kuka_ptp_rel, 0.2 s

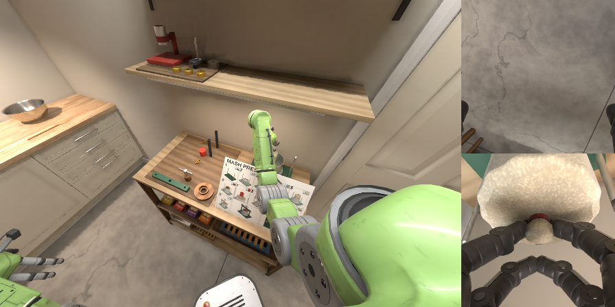R joints 15 26 23 75 105 132 83, 601 -450 1105, 15 -49 -86, 93 37 -5, 17, tips 18 -15 146, 18 18 146, -18 3 145, -18 -6 145. L joints 50 -5 61 66 136 140 140, 422 539 1076, 27 6 -96, -49 -85 -19, 126, tips 18 74 147, 18 -74 147, -18 -74 147, -18 74 147. Torso joints 831. Base. Head -21 46. Camera 109 -29 1679, 65 -25 -72, -36 -93 0

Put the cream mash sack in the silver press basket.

R: PTP_REL {A1 2.10, A2 3.55, A3 -3.45, A4 -2.57, A5 3.18, A6 -3.94, A7 6.99}
R: GRIP(2.1)
L: PTP_REL {A1 0.23, A2 -0.23, A3 0.19, A4 0.14, A5 0.03, A6 0.14, A7 -0.25}
